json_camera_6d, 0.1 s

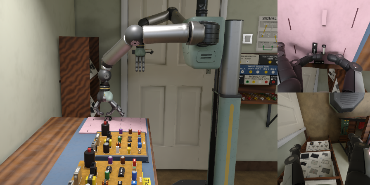R 9 -175 1999, -1 98 19, 0 19 -98, 126, tips 0 -75 145, 23 74 147, 0 74 147, -23 74 147. L -193 132 1599, -1 98 19, -100 -1 -1, 11, tips 0 17 128, 23 -100 131, 0 -11 129, -23 -102 130. Base. Camera 1237, 1 -98 -19
{"right": {"position": [0.009, -0.175, 1.999], "rotation": [1.000, 0.011, 0.006, 0.004, 0.192, -0.981], "gripper": 0.126, "thumb": [0.000, -0.075, 0.145], "index": [0.023, 0.074, 0.147], "middle": [0.000, 0.074, 0.147], "ring": [-0.023, 0.074, 0.147]}, "left": {"position": [-0.193, 0.132, 1.599], "rotation": [0.007, 0.192, -0.981, -1.000, -0.008, -0.008], "gripper": 0.011, "thumb": [0.000, 0.017, 0.128], "index": [0.023, -0.100, 0.131], "middle": [0.000, -0.011, 0.129], "ring": [-0.023, -0.102, 0.130]}, "base": [0.000, 0.000, 0.000]}

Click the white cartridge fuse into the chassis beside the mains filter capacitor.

{"right": {"position": [0.009, -0.175, 1.999], "rotation": [1.000, 0.011, 0.006, 0.004, 0.191, -0.982], "gripper": 0.126, "thumb": [0.000, -0.075, 0.145], "index": [0.023, 0.074, 0.147], "middle": [0.000, 0.074, 0.147], "ring": [-0.023, 0.074, 0.147]}, "left": {"position": [-0.194, 0.131, 1.599], "rotation": [0.009, 0.192, -0.981, -1.000, -0.010, -0.011], "gripper": 0.009, "thumb": [0.000, 0.016, 0.128], "index": [0.023, -0.103, 0.130], "middle": [0.000, -0.012, 0.130], "ring": [-0.023, -0.102, 0.129]}, "base": [0.000, 0.000, 0.000]}
